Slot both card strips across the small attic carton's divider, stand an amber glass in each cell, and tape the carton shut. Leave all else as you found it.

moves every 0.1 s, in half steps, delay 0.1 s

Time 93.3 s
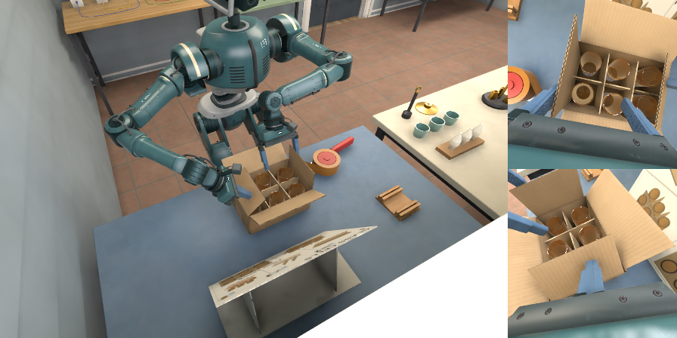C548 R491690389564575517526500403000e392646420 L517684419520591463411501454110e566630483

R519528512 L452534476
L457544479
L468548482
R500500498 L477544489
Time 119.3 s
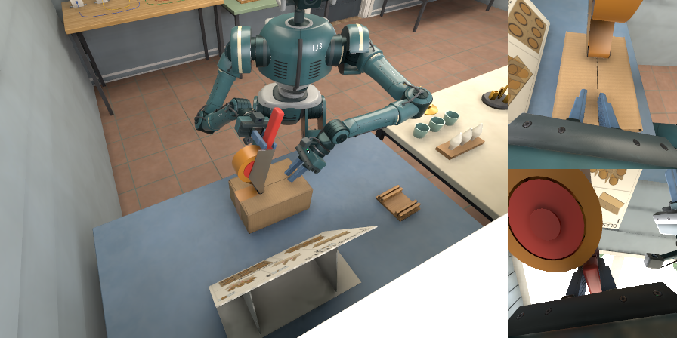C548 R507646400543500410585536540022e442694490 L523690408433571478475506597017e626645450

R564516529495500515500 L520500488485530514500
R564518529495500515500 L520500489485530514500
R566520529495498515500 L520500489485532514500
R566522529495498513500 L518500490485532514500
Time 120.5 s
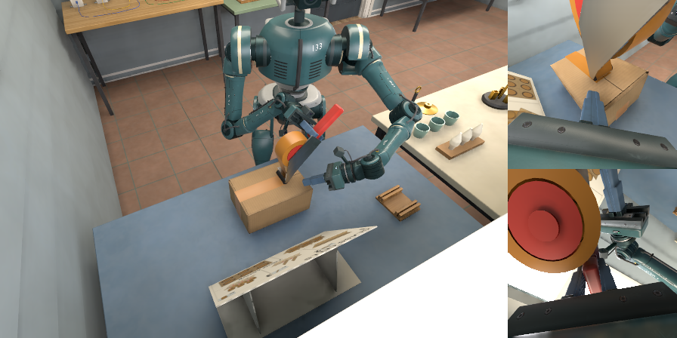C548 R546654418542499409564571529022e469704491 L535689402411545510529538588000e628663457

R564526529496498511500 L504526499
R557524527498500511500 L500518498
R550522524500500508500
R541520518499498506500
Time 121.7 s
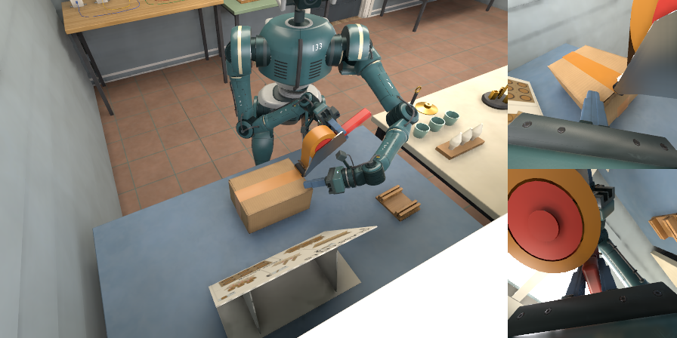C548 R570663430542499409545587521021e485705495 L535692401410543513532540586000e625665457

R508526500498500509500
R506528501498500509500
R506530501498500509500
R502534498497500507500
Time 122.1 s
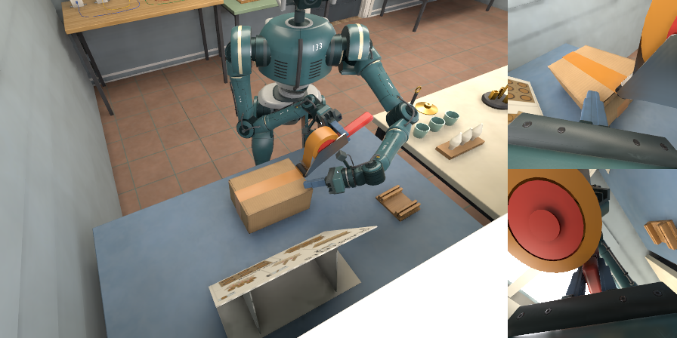C548 R572667431543499410538591517022e485705496 L535692401410543513532540586000e625665457

R497538495499502506500
R494544491501502506500
R492548491501502504500
R488554490502502502500
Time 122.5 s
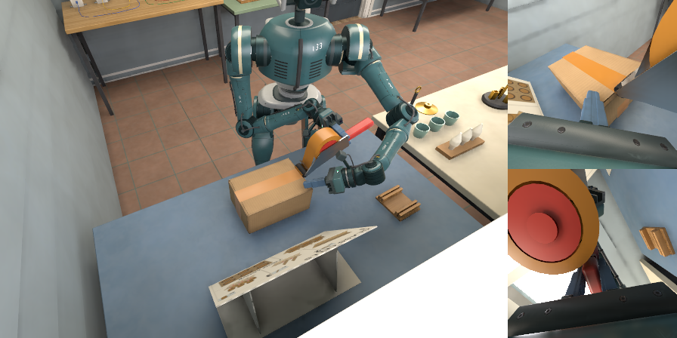C548 R574672432543499410532594514023e484706496 L535692401410542513531541586000e625665457

R487556488504502499500
R487560486
R484554485
R473530481510502488500
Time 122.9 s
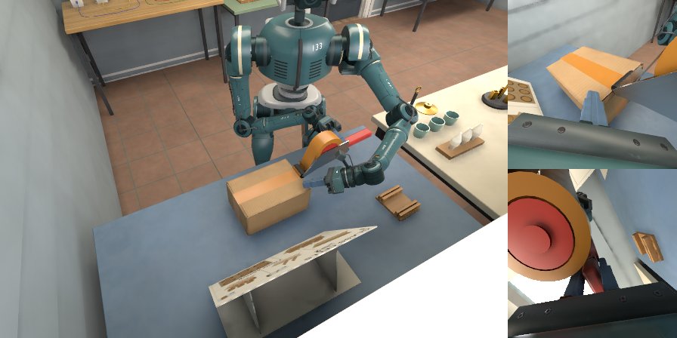C548 R575680432544498410529595512026e482707499 L535692401410542513531541586000e625665457

R462504477516502478500
R450484470522504469500 L506514501
R446476467525504462500e476500501
R447470471524502458500
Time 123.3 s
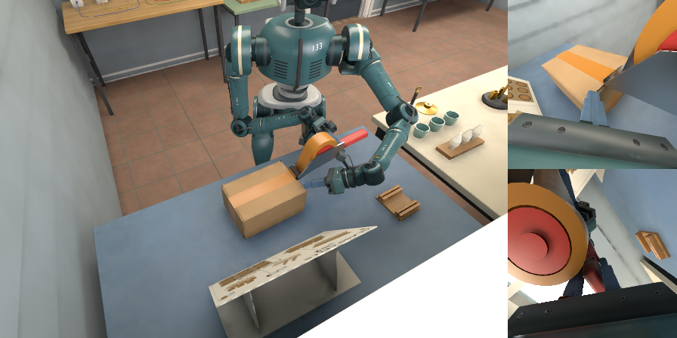C548 R569677429543499410541589518029e479707500 L536693402411543513532540586000e625666457

R449470474526502458500
R449474474526502458500
R451478474526502460500
R458488474523502466500
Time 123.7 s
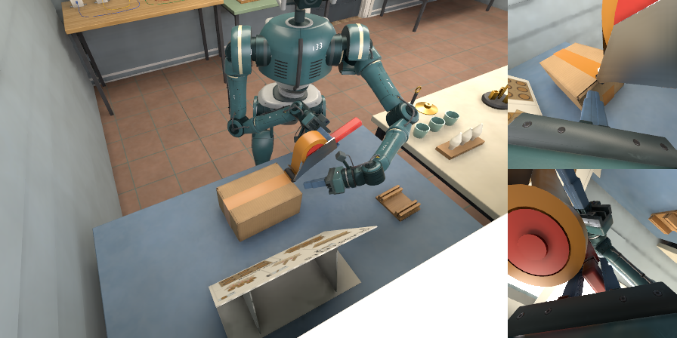C548 R560667426544497410561574528029e475706498 L536693402411544513532540586000e625665457

R467500479521502473500
R478512484
R485522487
R489526488511504494500
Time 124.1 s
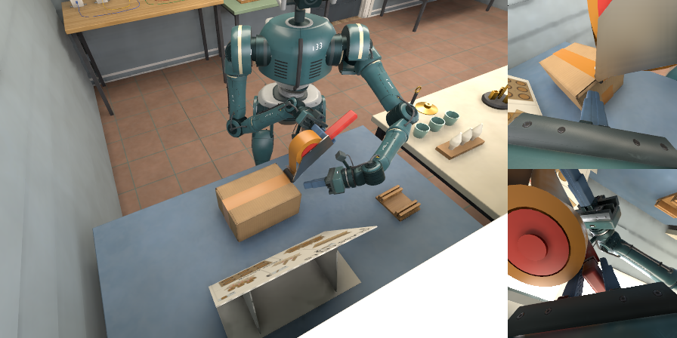C548 R556662424544498410569564533029e474706498 L536693402411544513532540586000e625665457

hold
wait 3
L497504497
L497504495
hold
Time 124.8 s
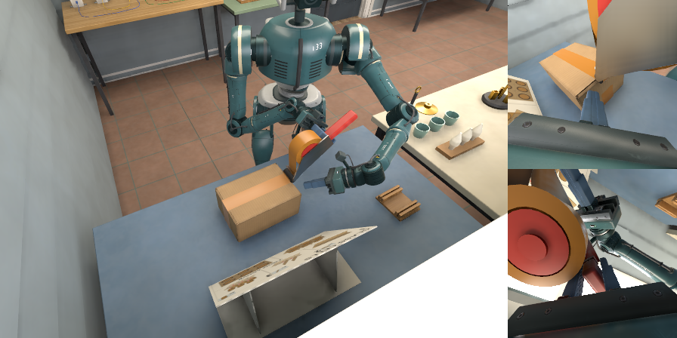C548 R556662424544497410570564532029e474706498 L536693402411544513532540586000e625665457

hold
hold
R490524490510502498500 L495482497
R490524492507502503500 L488464492
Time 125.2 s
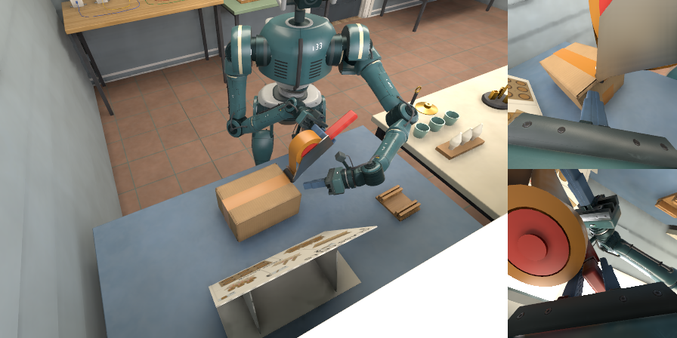C548 R556662424544498410569564532029e474706498 L535693401411544513532540586000e625665457

R490520494502502508500 L467472481500494500500
R493514495499500513500 L447492473500490500500
R495508497496500517500 L447506475500492500500
R498504500494498520500 L463510481500494500500
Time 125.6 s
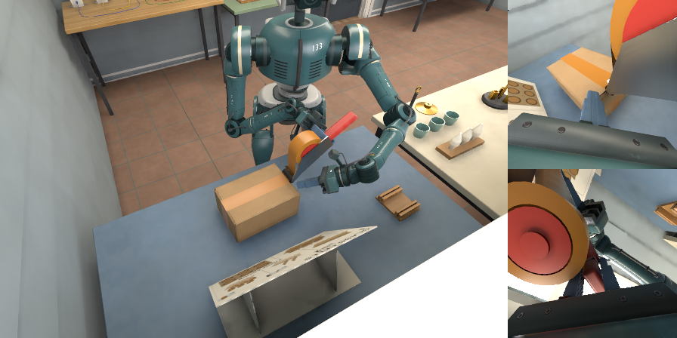C548 R556663424545498411564570531027e473706496 L528688397410543509528540587000e621663454

R498502502494498520500 L481518490
R501498504492496520500 L491524496
R503488505490496519500 L496524499
R503490505490496519500 L500522500
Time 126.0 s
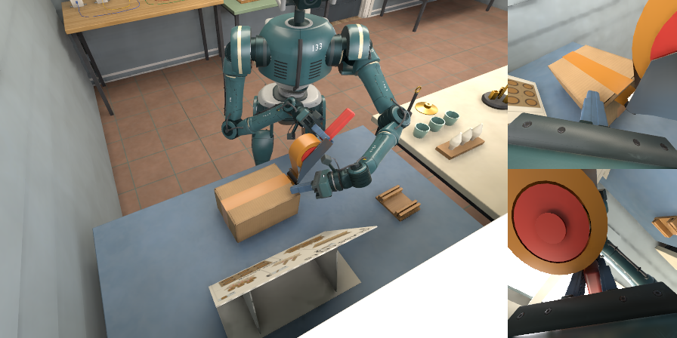C548 R556663424547500412552581528023e470704493 L524692395410543508527540588000e617665452

R501496504491498516500 L500522500
R500498500494498511500
hold
R500498498497500503500
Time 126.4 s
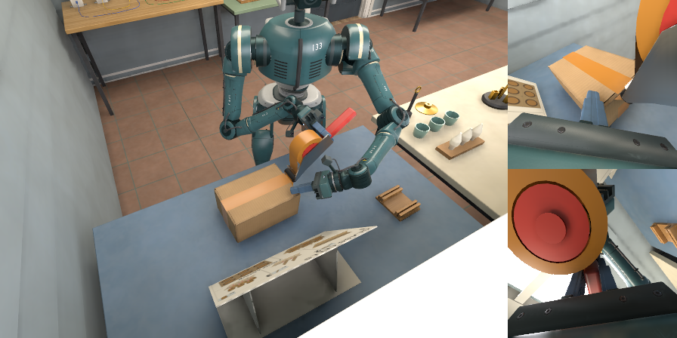C548 R556662425548500412544586525023e468703489 L524692395410542507526540588000e616665453

hold
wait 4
R499500496
hold
hold
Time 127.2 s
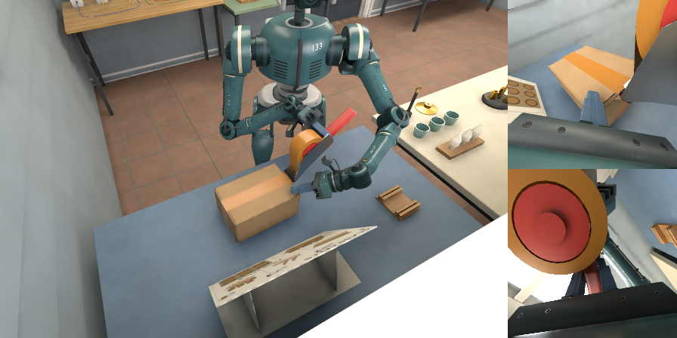C548 R556662425548500412544586524023e468702489 L524692395409542507526540588000e616666453

hold
R502508500497500505500
R506516501496500509500
R509520502496500511500
R511518502496500509500e497498497
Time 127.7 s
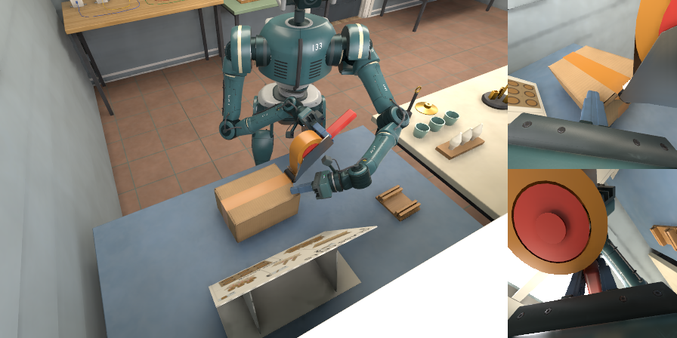C548 R557664425548500412542588523023e467703489 L524692395409542507526540588000e616666453

R511518502494500510500
R508518500494500510500
R504520499494500510500
R502520498494500510500
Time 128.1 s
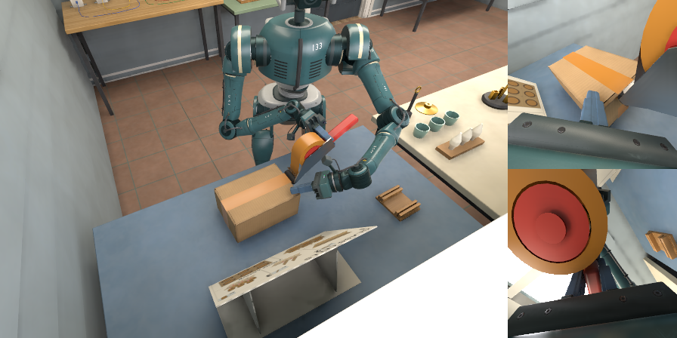C548 R559668426548500412536591520023e467703490 L524692395409542507526540588000e616666453

R500520498496500509500
R495522497496500511500
R493526495496500509500
R492530493
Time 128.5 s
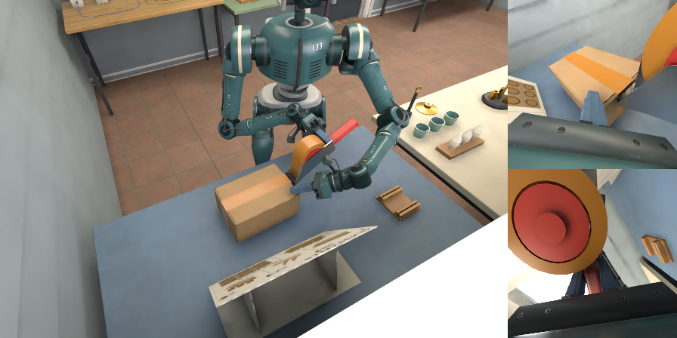C548 R560672426549500413532593518023e466703491 L524692395409542507526541588000e616666453

R492534491495502507500
R492536491
R492534493
R492530493
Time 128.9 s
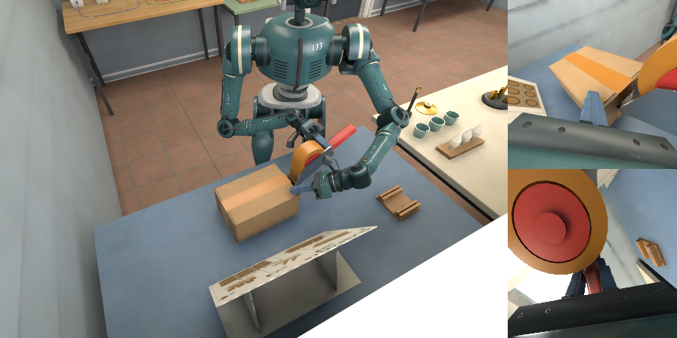C548 R560679426549500413532593518023e464704494 L524692395409542507526541588000e616666453

R492520493
hold
hold
hold
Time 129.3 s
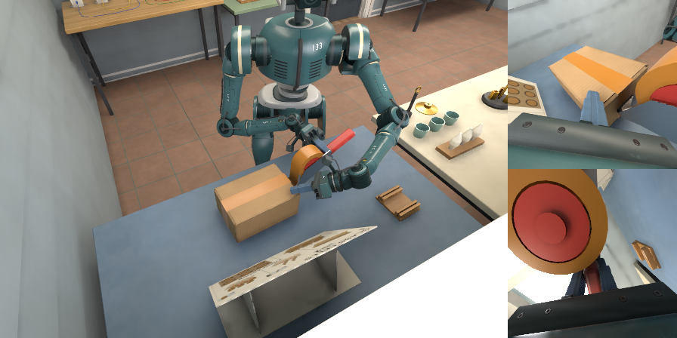C548 R560683426549500413532593517023e464705496 L524692395409542507526541588000e616666453

R485494489500502502500
R478484484503502495500
R469474478507502486500
R462470475510502481500e477492489
R458466474512502479500e474490485
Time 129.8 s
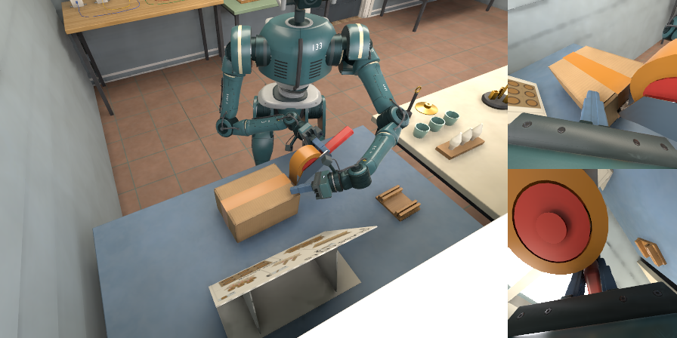C548 R557680425549500413539589522023e463704496 L524692395409542507526541588000e616666453

R458464474512502479500
R458464474512500479500
R460462474512500479500
R462464475512502479500
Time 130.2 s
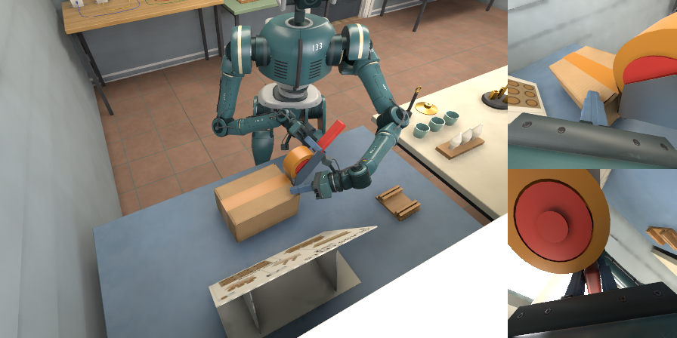C548 R550673421549500413556576532023e458703495 L524692395409542507526541588000e616666453

R464466477510502481500
R470472482507500486500
R479480486504500491500
R486488491
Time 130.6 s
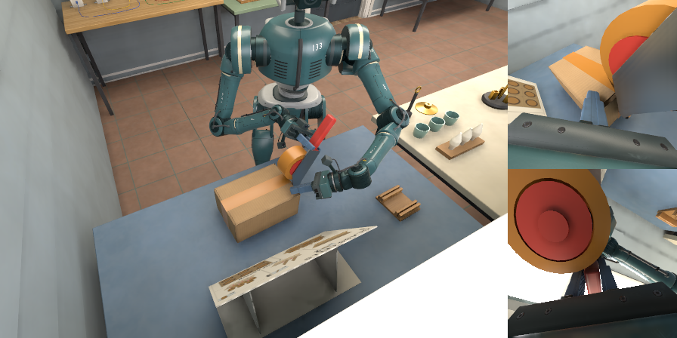C548 R543667417549501413569562539024e456702493 L524692395409542507526541588000e616666453

hold
hold
hold
R513500505494500510500 L505498495
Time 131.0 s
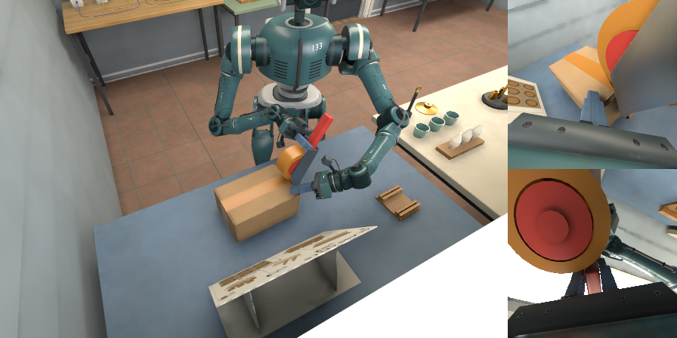C548 R542665416549501413571559540024e456701493 L524692395409542507526540588000e616666453

R528496514494500511500 L508476488
R528478516497500505500 L511450483
R517454511503500493500 L515434484
R496426499509500484500 L530442479500494498500
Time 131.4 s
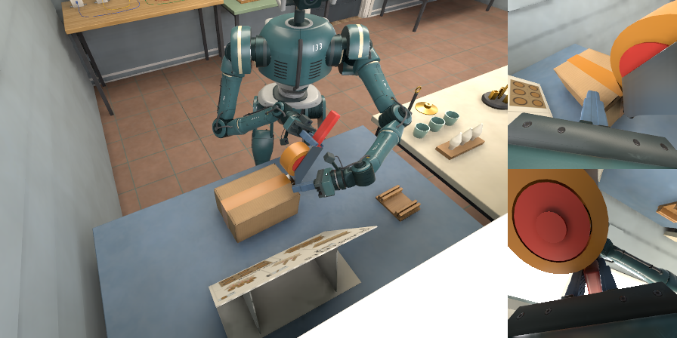C548 R546663419549501413569562539023e460702492 L525685393410543507526540588000e616663451

R481404490512498479500 L549456471500488498500
R485398495512496487500 L570476464500484500500
R497412507510494500500e525454419 L581494458500480500500e542488515
R517460523512486520500 L572506462500482500500
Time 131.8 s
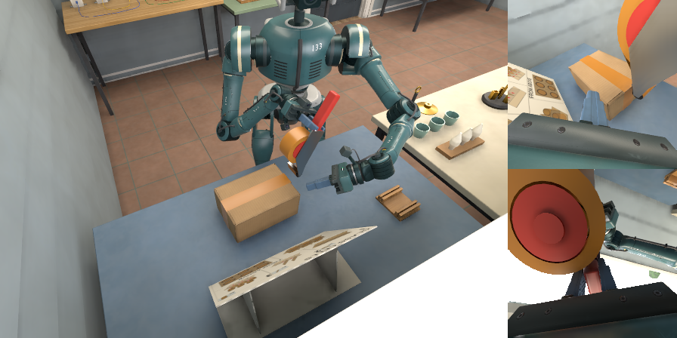C548 R544644418550503414574550545022e466698481 L537677386410544499518540590000e622657452

R533508538516478535500 L551506473500488500500
R539534547518474543500 L526506488500494500500
R539542549518474545500
R539548549520474545500 L500500500
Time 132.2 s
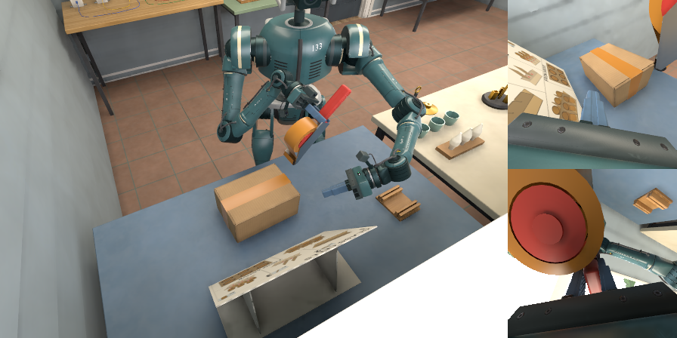C548 R551645426559527424552559562022e469689468 L546678381411544492511540591000e627657454

R537554547520474543500
R535560550520472543500
R533568550520472545500
R533572550520474545500
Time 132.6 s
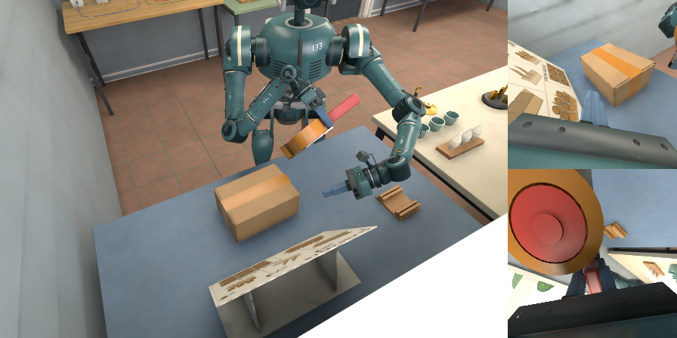C548 R558657436559556442520559578022e474682461 L546678381411544492511540591000e627657454

R531574549520474543500
R531578551520474543500e524470478
R529580551518474543500e515448464
R527586549518474545500e519442463
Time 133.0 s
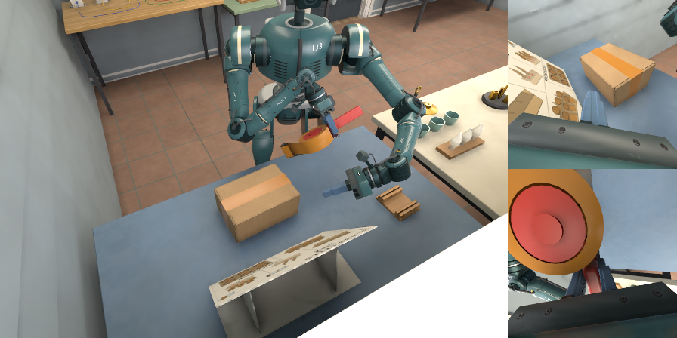C548 R566674447547580463486548587022e481678458 L546678381411544492511540591000e627656454

R527590549520474545500e531450471
R527594549520474543500e544464484
R527596547520474543500e555486500
R524596544517476541500e563502515
